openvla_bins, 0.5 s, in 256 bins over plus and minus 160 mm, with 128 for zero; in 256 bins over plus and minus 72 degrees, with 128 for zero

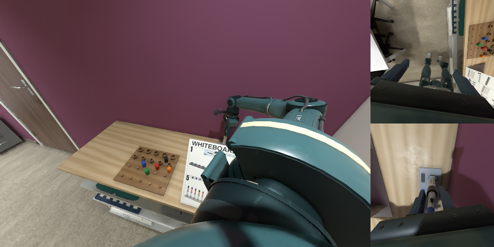R 257 56 765, -1 81 59, -1 -59 81, 34. L -372 135 131, 0 81 59, 61 -46 64, 110. Base. Head -52 36. Camera 629, 0 -81 -59

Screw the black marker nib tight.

128 128 128 128 127 127 75 128 128 128 128 128 128 255 128 128 128 128 128
